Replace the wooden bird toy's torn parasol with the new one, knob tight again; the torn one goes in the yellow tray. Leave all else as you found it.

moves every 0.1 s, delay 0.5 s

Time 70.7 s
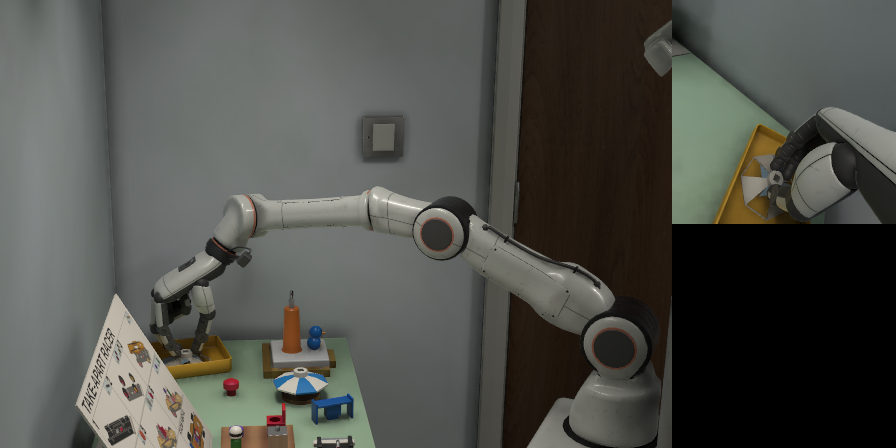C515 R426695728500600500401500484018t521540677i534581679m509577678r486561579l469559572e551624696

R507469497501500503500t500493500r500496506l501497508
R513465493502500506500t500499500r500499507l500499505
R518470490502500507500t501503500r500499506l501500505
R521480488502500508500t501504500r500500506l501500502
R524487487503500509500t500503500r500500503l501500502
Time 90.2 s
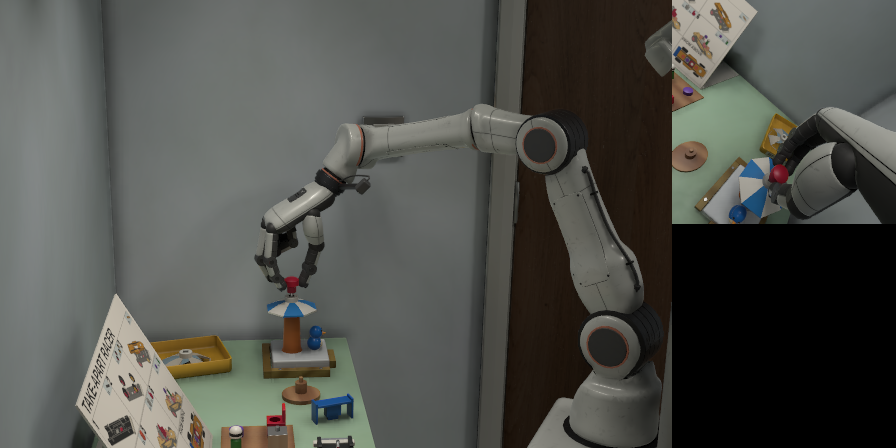C515 R480661732500600500402500478021t521544676i533588678m509585678r486561579l469559572e594582684

R501499499
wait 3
R501500500t501511497i499494498m500495498
R501502500t501512497i499493498
R501502500
R501501500
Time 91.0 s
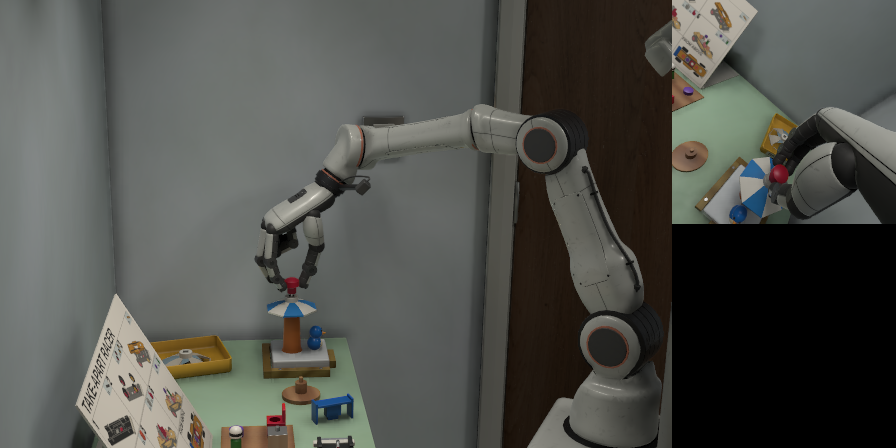C515 R480661732500600500402500478021t521544676i533588678m509585678r486561579l469559572e594582684

R501500499500504500500
R501500499500509500500
R500500499500516500500t502514496i499493498m500494497
R500500499500522500500t503516496i499492498m500493497
R500500499500525500500t503518495m499492497
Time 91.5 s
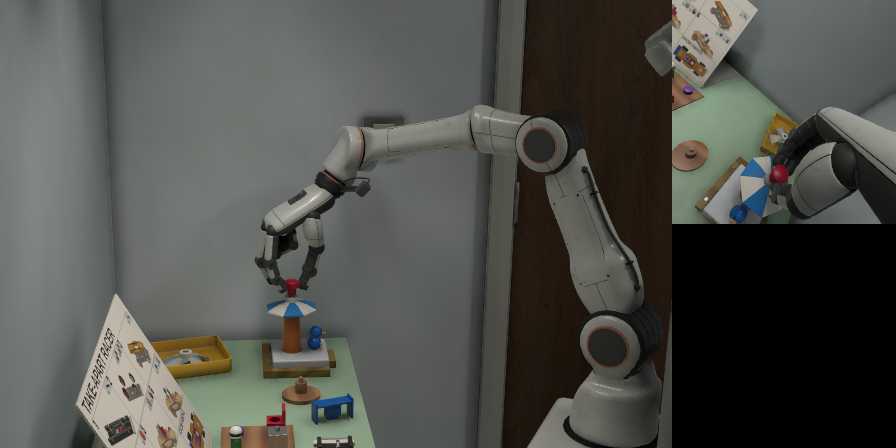C515 R480662732500600500402500478021t521544676i533588678m509585678r486561579l469559572e594582684

R501500499501525499500
R501500500501524499500
R501500500501523500500i498492497m500493497
R501500500501522500500
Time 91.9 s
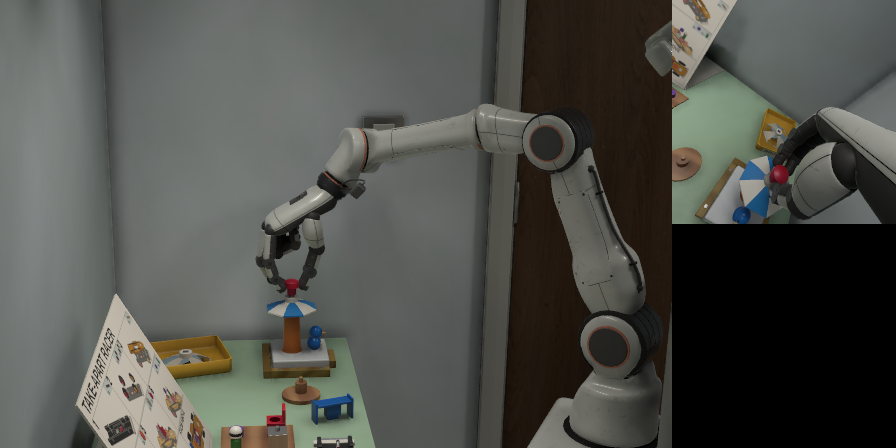C515 R480662732500600499400500500021t520544676i534587678m509585677r486561579l469559572e597580680

R501501500501522499500
R500501500501522499500
R500500500501523499500
R501500501501526499500
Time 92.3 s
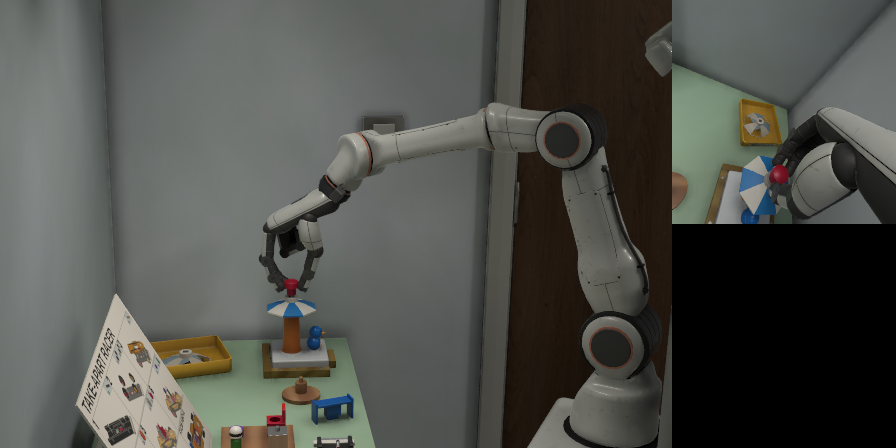C515 R480662732500600499405500532020t520544676i534587678m508584677r486561579l469559572e600578676

R501500501501529499500
R500500500501535499500
R500500499501541499500
R500499499501544498500
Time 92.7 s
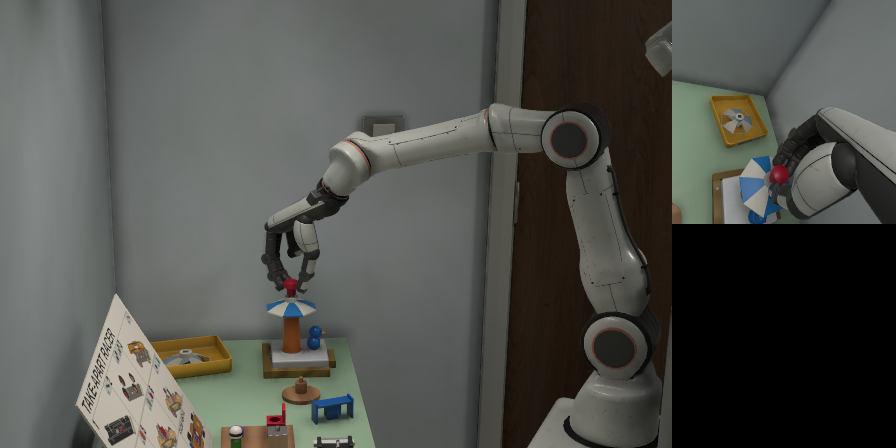C515 R480662732500600499421500561020t520544676i533587677m508584677r486561579l469559572e601578673

R500500499501545498500
R500500498501544498500
R500500499500542498500
R500500499500540498500
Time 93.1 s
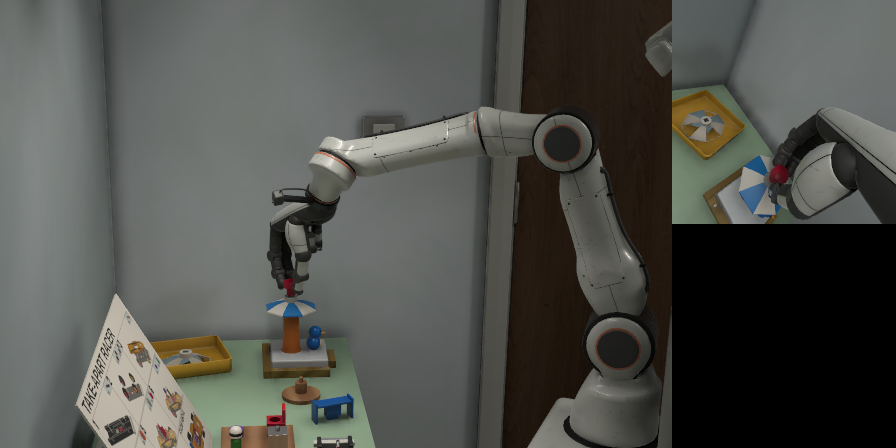C515 R480662732499600499457501590020t520544676i533587677m508584677r486561579l469559572e597579672

R500500500499537499500
R500500501499532499500
R501499502499526499500
R501500501499516499500
